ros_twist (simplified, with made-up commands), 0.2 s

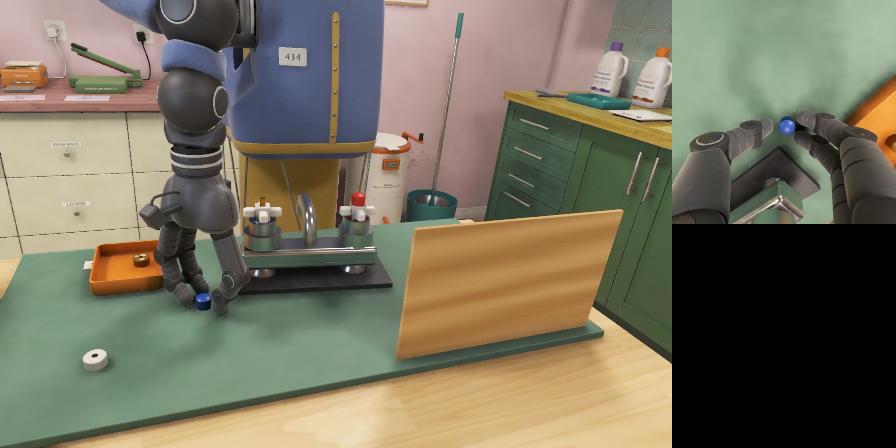R 770 -277 34, 1 1 -100, -75 -67 -1, 29, tips 0 -26 177, 15 26 178, -15 25 178. Base. Camera 1365 -271 410, -88 26 -41, 25 97 6

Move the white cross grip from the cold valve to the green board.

twist: {linear: {x: 0.002, y: -0.001, z: 0.027}, angular: {x: 0.00, y: 0.00, z: 0.00}}
gripper: {position: 0.034}
thumb: {thumb_x: 0.000, thumb_y: 0.000, thumb_z: 0.000}
index: {index_x: 0.000, index_y: 0.000, index_z: 0.000}
middle: {middle_x: 0.000, middle_y: 0.007, middle_z: 0.000}
cmd_vel: {linear: {x: 0.000, y: 0.000}, angular: {z: 0.00}}
